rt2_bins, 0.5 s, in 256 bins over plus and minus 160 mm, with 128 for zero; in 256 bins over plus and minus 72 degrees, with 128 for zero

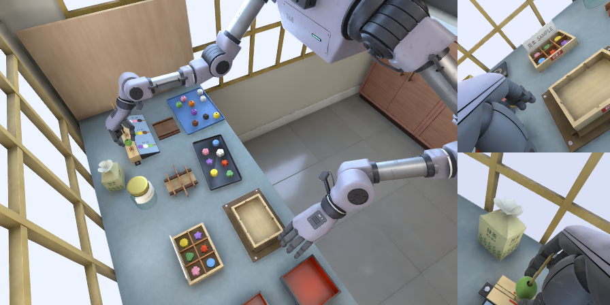R 672 -205 886, -3 22 -98, 99 10 0, 16, tips 14 23 124, 22 64 126, 5 44 63, -12 43 56, -28 40 51. L 307 399 907, 0 0 -100, -100 0 0, 96, tips 15 12 123, 26 -105 124, 5 -106 125, -16 -106 122, -40 -102 103. Base. Camera 598 536 1654, -26 -53 -81, -88 47 -2

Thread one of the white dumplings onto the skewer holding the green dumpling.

0 128 128 153 128 128 127 172 129 120 128 129 139 128 128 127 134 128 126 134 128 127 132 128 128 128 128 128 128 0 128 128 128 128 128 128 128 128 128 128 128 128 128 128 128 128 128 128
